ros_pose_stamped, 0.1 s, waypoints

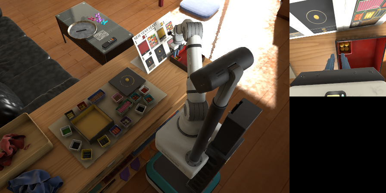R 527 -413 97, 1 0 -100, 0 -100 0, 20. Base. Camera -212 643 1308, 42 -41 -81, -70 -71 0
pose: {position: {x: 0.5273, y: -0.4128, z: 0.0971}, orientation: {x: 1.000, y: -0.001, z: 0.004, w: 0.002}}
gripper: {position: 0.0204}
base: {forward: 0.0000, left: 0.0000, turn_left: 0.000}

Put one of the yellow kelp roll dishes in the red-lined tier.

pose: {position: {x: 0.5100, y: -0.3098, z: 0.1004}, orientation: {x: 1.000, y: 0.000, z: 0.001, w: 0.000}}
base: {forward: 0.0007, left: 0.0000, turn_left: 0.000}
